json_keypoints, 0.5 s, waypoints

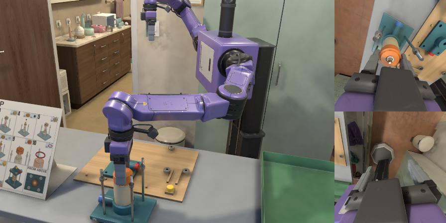R 360 -225 399, 0 0 -100, 0 -100 0, 94. L 538 562 145, 0 0 -100, -21 -98 0, 56. Base. Camera 552 1303 676, -17 -90 -41, -98 18 3
{"right": {"points": [360.1, -224.6, 518.8, 360.1, -167.5, 398.8, 360.1, -281.5, 398.7]}, "left": {"points": [537.7, 562.2, 264.9, 529.7, 525.2, 144.8, 546.0, 599.8, 145.0]}, "base": [0.0, 0.0, 0.000]}

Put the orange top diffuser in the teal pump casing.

{"right": {"points": [359.9, -224.7, 518.8, 359.9, -167.7, 398.8, 359.9, -281.7, 398.8]}, "left": {"points": [536.9, 561.9, 266.2, 527.5, 518.1, 146.1, 546.7, 606.3, 146.3]}}
